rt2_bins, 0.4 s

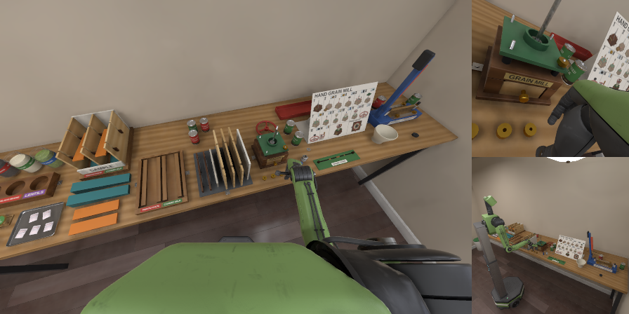R 476 -261 76, 0 1 -100, 95 -31 0, 22, tips 15 21 124, 15 72 126, 6 44 74, -10 40 66. Base. Head 0 58. Camera 117 -1 803, 53 0 -85, 0 -100 0

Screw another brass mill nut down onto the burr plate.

0 146 132 121 128 128 133 194 128 128 128 128 128 128 128 128 128 128 128 128 128 128 128 128 128
